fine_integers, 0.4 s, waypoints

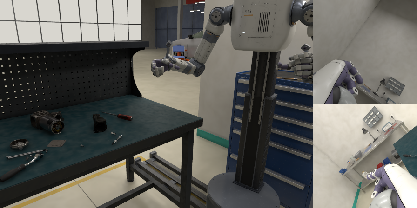R 556 -231 1132, 46 89 -9, 89 -45 5, 72, tips 15 -12 123, 16 105 124, 6 44 75, -10 40 66, -21 39 59. L 489 222 1188, 73 -68 -2, -61 -65 -46, 29, tips 17 -15 109, 16 -75 108, 6 -43 74, -10 -40 67, -21 -39 59. Base. Camera 1373 411 1283, -73 -62 -30, -65 76 0
55620,-23109,113153,-16131,-10466,-15284,7195,1510,-1230,12299,1557,10547,12382,613,4382,7470,-1012,3983,6634,-2104,3875,5924,48906,22225,118772,17358,-12130,20559,2909,1661,-1534,10891,1643,-7547,10775,593,-4338,7395,-975,-4026,6660,-2094,-3877,5930,0,0,0

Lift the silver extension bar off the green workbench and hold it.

55646,-23147,113132,-16128,-10464,-15283,7153,1492,-1200,12307,1572,10563,12423,599,4401,7477,-1019,4013,6574,-2070,3877,5927,52333,15456,122354,15394,-20603,19022,1448,1694,-2494,10650,1695,-6797,10746,592,-4336,7384,-979,-4035,6635,-2070,-3875,5926,1,-27,0
